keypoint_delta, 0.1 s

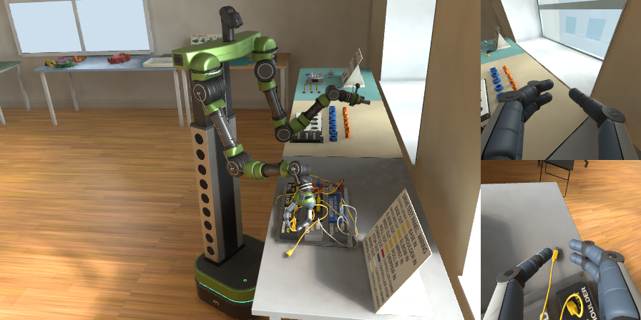R 159 1014 1480, -46 73 -50, -87 -27 41, 25, tips 0 -21 146, 12 20 147, -12 20 147. L 661 799 2364, 70 35 63, 64 10 -77, 24, tips 0 21 145, 12 -20 146, -12 -20 147. Base. Camera 1147, -2 43 90, 100 6 0

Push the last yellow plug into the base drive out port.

R497525496498501502498501502 L500500500498500504503501497t500500500i500500499m500500499 B500500500
